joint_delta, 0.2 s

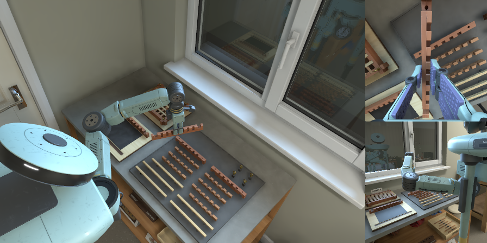R joints -72 97 71 96 82 105 -5, 701 210 140, 6 0 -100, -36 -93 -2, 15. Torso joints 618. Base. Camera 141 -542 1250, 41 52 -75, 81 -58 4

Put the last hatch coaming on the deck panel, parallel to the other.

R458498495527492500423485 B500500500
